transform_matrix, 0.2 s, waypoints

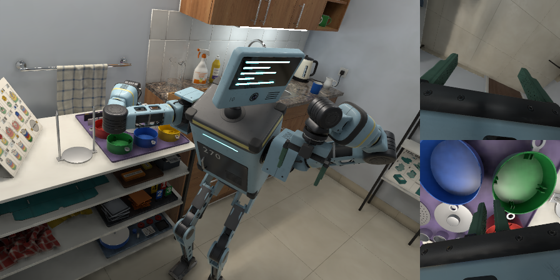R 116 -551 118, -2 0 -100, 99 11 -2, 14. L 305 341 425, 0 0 -100, 0 100 0, 110. Base. Camera 1134 427 921, -78 -38 -50, -53 82 20
right matrix: -0.109 0.994 -0.015 0.116 0.994 0.109 -0.003 -0.551 -0.001 -0.016 -1.000 0.118; gripper: 0.014
left matrix: -1.000 0.001 -0.002 0.305 0.001 1.000 -0.001 0.341 0.002 -0.001 -1.000 0.425; gripper: 0.110
base: 0.000 0.000 0.000

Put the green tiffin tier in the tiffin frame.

right matrix: -0.102 0.995 -0.006 0.123 0.995 0.102 -0.002 -0.550 -0.002 -0.006 -1.000 0.098
